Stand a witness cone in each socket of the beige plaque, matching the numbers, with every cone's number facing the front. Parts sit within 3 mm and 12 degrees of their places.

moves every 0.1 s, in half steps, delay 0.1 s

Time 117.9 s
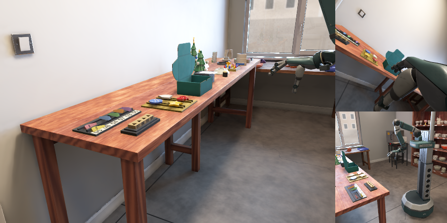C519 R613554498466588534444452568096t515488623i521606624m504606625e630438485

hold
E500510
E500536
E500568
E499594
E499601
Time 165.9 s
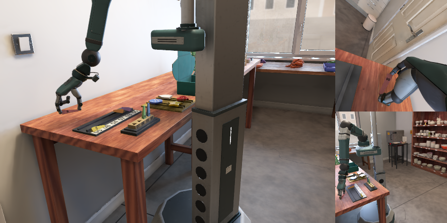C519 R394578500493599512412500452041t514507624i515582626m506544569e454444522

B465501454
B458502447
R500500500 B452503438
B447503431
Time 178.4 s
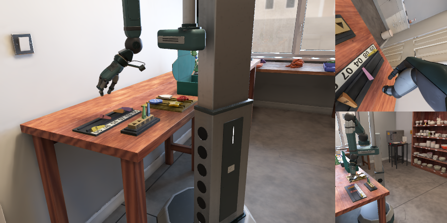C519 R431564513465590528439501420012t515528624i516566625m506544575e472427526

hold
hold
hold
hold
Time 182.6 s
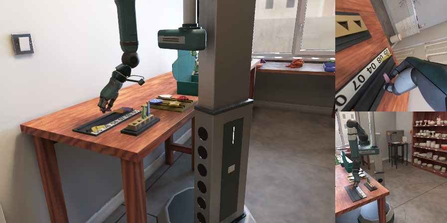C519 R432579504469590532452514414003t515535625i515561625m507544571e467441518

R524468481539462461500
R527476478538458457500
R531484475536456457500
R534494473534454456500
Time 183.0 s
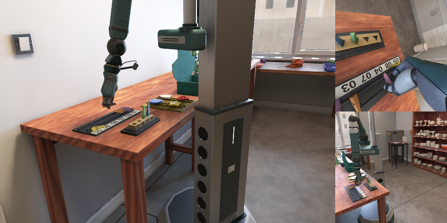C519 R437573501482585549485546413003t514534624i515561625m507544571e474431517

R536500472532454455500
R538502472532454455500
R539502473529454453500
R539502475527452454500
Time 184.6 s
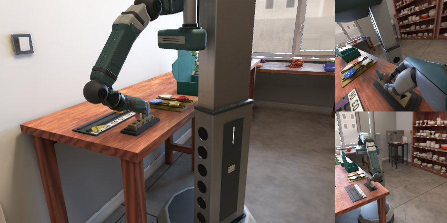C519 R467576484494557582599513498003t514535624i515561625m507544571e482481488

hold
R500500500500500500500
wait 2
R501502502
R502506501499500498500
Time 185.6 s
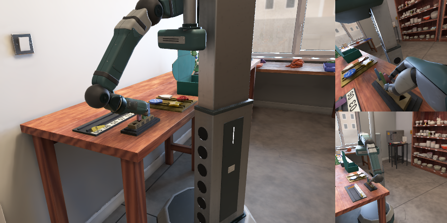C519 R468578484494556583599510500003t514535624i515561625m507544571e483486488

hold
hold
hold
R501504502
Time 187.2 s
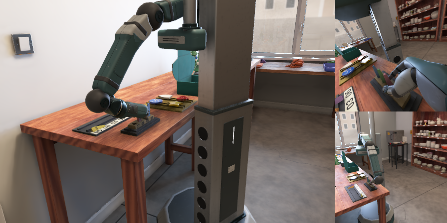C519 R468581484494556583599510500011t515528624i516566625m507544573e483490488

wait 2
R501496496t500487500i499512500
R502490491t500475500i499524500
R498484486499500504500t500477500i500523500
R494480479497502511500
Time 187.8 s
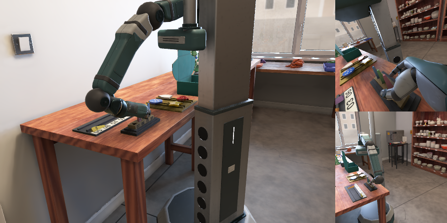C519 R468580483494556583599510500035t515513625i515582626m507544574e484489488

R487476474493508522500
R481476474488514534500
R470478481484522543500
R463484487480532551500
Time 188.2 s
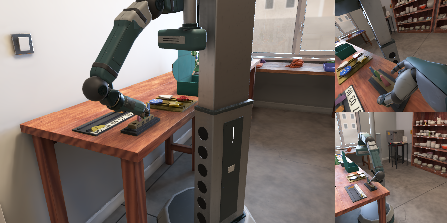C519 R465575478489559580596529492049t515503624i515591625m507544574e484480487

R459490494477538554500
R460494498476542552500
R459498502476544550500
R458500505473546548500
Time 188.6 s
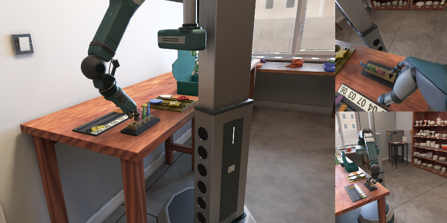C519 R457574476487566574573557462049t515503624i515591625m507544574e481461490

R458500507471546547500
R459498509470546545500
R461498508469548541500
R461498508467548540500
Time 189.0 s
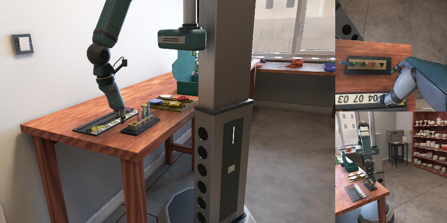C519 R448574477487576564534564431049t515503624i515591625m507544574e479446497

R459500509464548538500
R459500511462548537500
R459500511462548535500
R462500512459548533500
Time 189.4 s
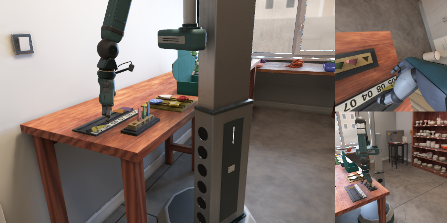C519 R440575479486586548490547412049t515503624i515591625m507544574e478437504

R461506510459544531500
R463514510458540529500
R467520507463534524500
R472522505468526521500
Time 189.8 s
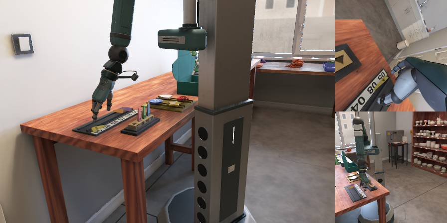C519 R432577480478594527455515412049t515503624i515591625m507544574e475437508

R480520503477518514500
R486514502486510510500
R492508500493504504500
hold
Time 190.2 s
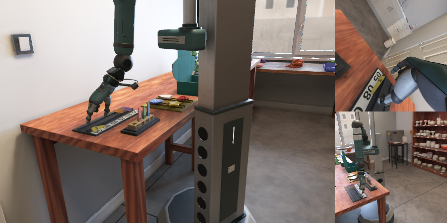C519 R428580480473595516444498417049t515503624i515591625m507544574e472443508

R500500500
hold
R500500500500500500500
R502508499
R502518499
R502528499498502501500
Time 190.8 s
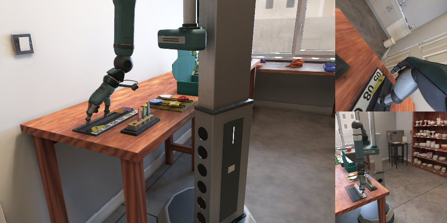C519 R428581480473595516444498417049t515503624i515591625m507544574e471445508

R502532499
R500528500
R500522500
R500514500
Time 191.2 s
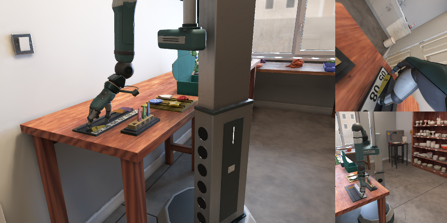C519 R428587480473595515443497418049t515503624i515591625m507544574e470450507

hold
R500502500
Rt500506500i500494500
hold
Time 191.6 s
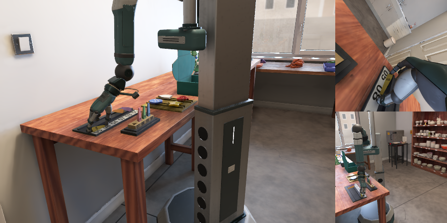C519 R428589480473595515443497418049t515503624i515591625m507544574e469452507

R502500499500500500500
Rt501505500i500495500
Rt501505500i500495500
R500500500t501500500i500499500
Rt501504500i500497500m500500499
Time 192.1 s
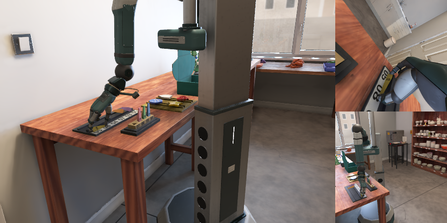C519 R428589480473595515443497418041t514508624i515584625m507544574e469452507

Rm500500497
Rt500505500i500496500
Rm500500497
Ri500495500m500500497
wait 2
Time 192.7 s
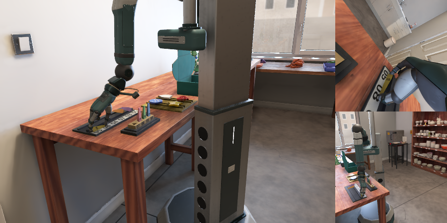C519 R428589480473595515443497418040t515508624i515583625m507544569e469452507

R500498500
R500494500
R500484500
R500474500
R497466503497506497500
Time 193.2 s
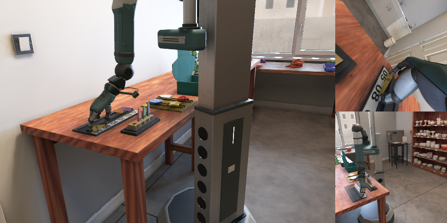C519 R428587480473595515443497418040t515508624i515583625m507544569e469451507

R489464507494514491500
R480470511488524487500
R473480515483534484500
R468486519481540482500
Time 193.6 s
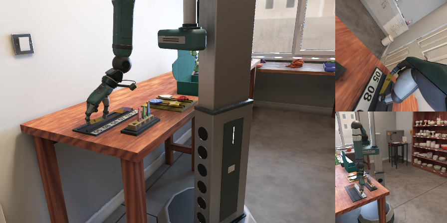C519 R426581481479597513436497424040t515508624i515583625m507544569e470444510

R468488521480542480500
R470488520481540482500
R472490520481538484500
R477492516487530489500
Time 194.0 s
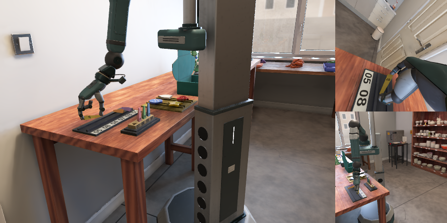C519 R421578484495600503416497446040t515508624i515583625m507544569e468442514

R485496512492520492500
hold
R497498503
hold
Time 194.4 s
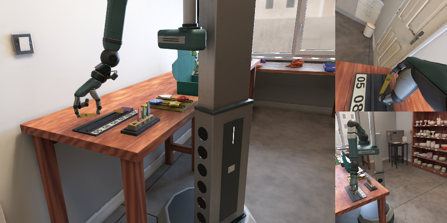C519 R417577486501600496409500459040t515508624i515583625m507544569e467442517

hold
B499500499
B495500495
R502500499 B488500487
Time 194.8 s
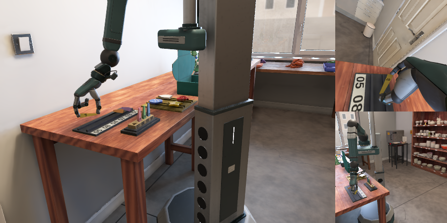C519 R417577486501600496409500459040t515508624i515583625m507544569e467442517

Rt499505500i501496500 B478500479
R502500499 B469501472
B460501466
R500500500500502500500 B453501458
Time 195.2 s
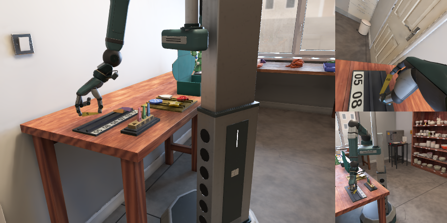C519 R418577490501600496405500468040t514508624i516583625m507544569e470442516

B446501450
B440502441
B435503433
R501498502 B432503428
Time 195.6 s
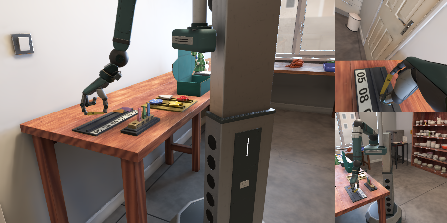C519 R424577492500600496401500484040t513508624i516583625m507544569e479442509

B429504425
B427504422
B427504420
B428504422
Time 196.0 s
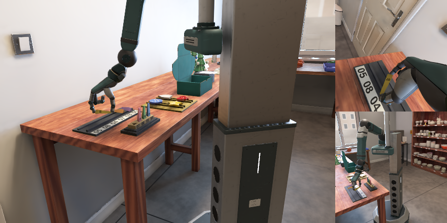C519 R431577494499600496400500506040t513508624i516583625m507544569e488442500

B431504423
Rt502505500i500496500 B434504427
B439504432
B444503438
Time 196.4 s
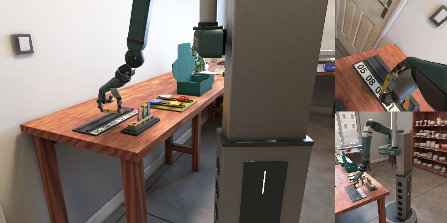C519 R438577495498600496404500528040t514508624i516583625m507544569e495442488

B451503446
R500502500 B458502455
B467502464
B475501474
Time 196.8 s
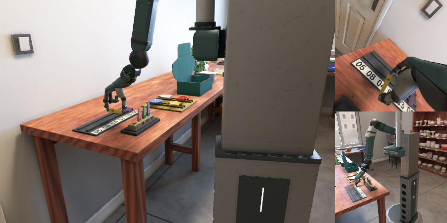C519 R443577495498600496409500542040t515508624i516583625m507544569e499442479

R499500502 B484501484
R498498499t499505500 B493501494
hold
hold
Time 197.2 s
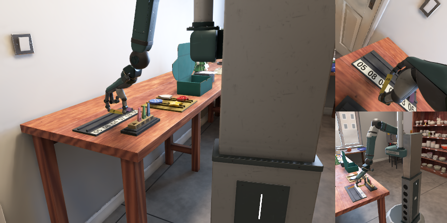C519 R444577494498600496411500545040t515508624i516583625m507544569e499442475

hold
hold
hold
hold
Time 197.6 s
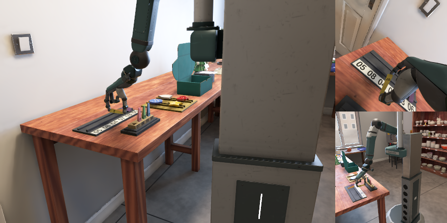C519 R444577494498600496411500545040t514508624i516584625m507544569e500442475

hold
hold
hold
R490502508500502500500 B500500500
R474506519
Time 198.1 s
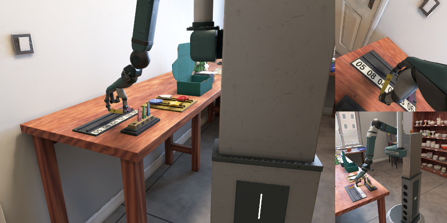C519 R444577495498600496411500545040t514508624i516584625m507544569e500442475

R456510533497506501500
R445516543497508501500
R448522542497506501500
R457526535499504502500
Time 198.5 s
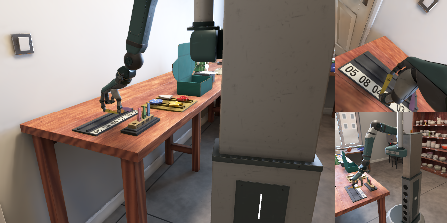C519 R436579500497600495412500548040t514508624i516584625m507544569e498447477

R472526522
R485524513
R496518505
R499510502500500500500t501503500i500497500
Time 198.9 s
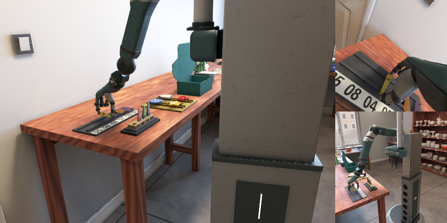C519 R429585506497600494413500550040t514508624i516584625m507544569e497455479

Rt500501500i500499500
R500500500t500499500i500501500
Rt500497500i500503500
Rt500495500i500505500
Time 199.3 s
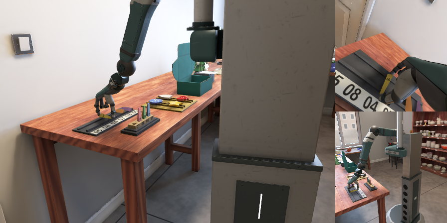C519 R429586506497600494413500550041t514508624i515584625m507544569e496457479

Rt500494500i500506500m500500503
Rt501497500m500500504
Rm500500504
hold
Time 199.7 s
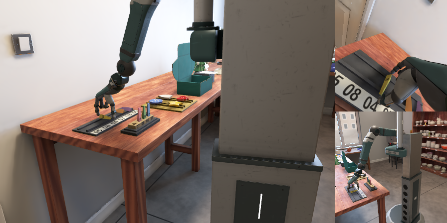C519 R429586506497600494413500550050t514502624i515590625m507544571e496457479

Rm500500502
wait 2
R500492500
R502480501
R509462500502498501500
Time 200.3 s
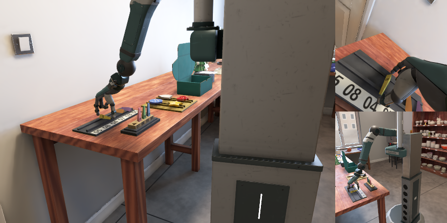C519 R429586506497600494413500550050t515503624i515591625m507544574e496456479

R520446500504496500500t500507500i500494500
R535434501510490498500t500513500i500488500
R552430502514486498500t500513500i500488500
R570444506519484498500t500511500i500488500
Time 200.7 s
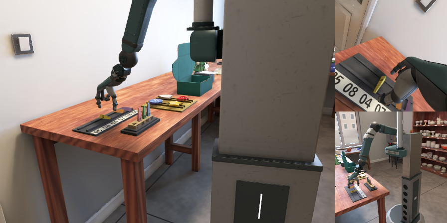C519 R433575506497600498412498547041t515508624i515585625m507544574e499446479

R586464509522480495500t500510500i500488500
R600486509527478495500t500509500i500488500
R605496507529476494500t500508500i500495500
R608502504530476492500t500498500
